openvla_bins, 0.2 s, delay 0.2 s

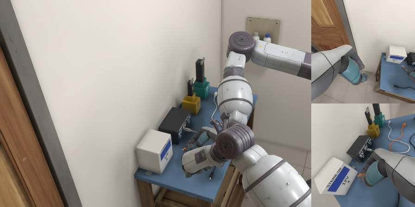R 147 192 1626, -75 59 30, 8 -37 93, 0, tips 22 45 152, 24 72 154, 9 56 78. L 147 217 1238, 19 46 87, 96 -26 -8, 10, tips 22 -37 153, 23 -79 155, 8 -55 93. Base. Camera 1233, -10 -79 -61

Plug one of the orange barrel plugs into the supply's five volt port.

137 121 141 123 150 142 0 128 128 128 128 128 128 128 128 128 128 128 128 128 128 128 21 128 128 128 128 128 128 128 128 128 128 128 128
